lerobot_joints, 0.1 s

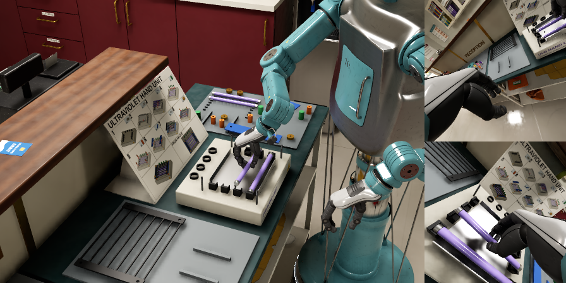R joints 57 0 -81 80 22 -102 109, 456 17 101, -9 6 -99, 81 -58 -10, 9, tips 15 36 124, 23 61 125, 6 61 125. L joints -24 48 36 124 62 -72 -5, 349 441 203, 0 0 -100, -98 18 0, 30, tips 15 -24 124, 23 -69 125, 7 -70 125. Torso joints 359. Base. Camera 845 1267 1070, -18 -81 -56, -97 23 -2
{"right_j1.pos": 57.5, "right_j2.pos": 0.0, "right_j3.pos": -80.8, "right_j4.pos": 80.1, "right_j5.pos": 22.3, "right_j6.pos": -102.4, "right_j7.pos": 108.6, "right_grip.pos": 10, "right_thumb_x.pos": 15.3, "right_thumb_y.pos": 36.3, "right_thumb_z.pos": 123.6, "right_index_x.pos": 23.4, "right_index_y.pos": 60.9, "right_index_z.pos": 124.9, "right_middle_x.pos": 6.2, "right_middle_y.pos": 60.6, "right_middle_z.pos": 124.7, "left_j1.pos": -23.6, "left_j2.pos": 47.6, "left_j3.pos": 36.2, "left_j4.pos": 124.3, "left_j5.pos": 61.9, "left_j6.pos": -72.4, "left_j7.pos": -4.9, "left_grip.pos": 31, "left_thumb_x.pos": 14.8, "left_thumb_y.pos": -24.1, "left_thumb_z.pos": 124.3, "left_index_x.pos": 23.5, "left_index_y.pos": -68.9, "left_index_z.pos": 125.3, "left_middle_x.pos": 6.8, "left_middle_y.pos": -69.6, "left_middle_z.pos": 125.1, "t1.pos": 359.4, "forward.pos": 0.0, "left.pos": 0.0, "turn_left.pos": 0.0}

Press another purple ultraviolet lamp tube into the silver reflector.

{"right_j1.pos": 57.3, "right_j2.pos": 0.0, "right_j3.pos": -80.9, "right_j4.pos": 80.1, "right_j5.pos": 22.2, "right_j6.pos": -102.4, "right_j7.pos": 108.7, "right_grip.pos": 0, "right_thumb_x.pos": 18.3, "right_thumb_y.pos": 65.0, "right_thumb_z.pos": 110.9, "right_index_x.pos": 21.5, "right_index_y.pos": 45.4, "right_index_z.pos": 119.2, "right_middle_x.pos": 5.2, "right_middle_y.pos": 46.4, "right_middle_z.pos": 118.1, "left_j1.pos": -23.6, "left_j2.pos": 47.6, "left_j3.pos": 36.2, "left_j4.pos": 124.3, "left_j5.pos": 61.9, "left_j6.pos": -72.4, "left_j7.pos": -4.9, "left_grip.pos": 31, "left_thumb_x.pos": 15.0, "left_thumb_y.pos": -24.8, "left_thumb_z.pos": 124.2, "left_index_x.pos": 23.4, "left_index_y.pos": -69.1, "left_index_z.pos": 125.2, "left_middle_x.pos": 6.8, "left_middle_y.pos": -69.6, "left_middle_z.pos": 125.1, "t1.pos": 359.4, "forward.pos": -0.1, "left.pos": 0.0, "turn_left.pos": 0.0}
